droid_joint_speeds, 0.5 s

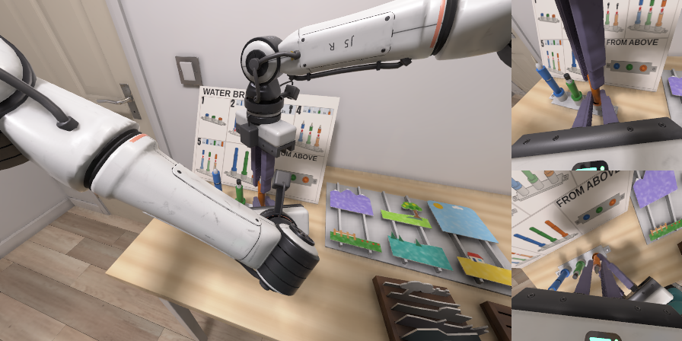R joints 127 20 -122 88 -54 77 118, 480 -102 966, 0 0 -100, -90 -43 0, 19. L joints 115 -13 -118 110 -130 80 129, 473 -101 910, 83 -10 -54, -12 -99 0, 18. Torso joints 288. Base. Head -12 38. Camera 154 -18 1269, 77 -16 -62, -21 -98 0

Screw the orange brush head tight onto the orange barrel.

[0.16, -0.11, -0.25, 0.00, 0.23, -0.15, 1.24, 0.74, 0.00, 0.00, 0.00, 0.00, 0.00, 0.00, 0.00, 0.89, -0.001, 0.000, 0.000, 0.000, 0.00, 0.00]
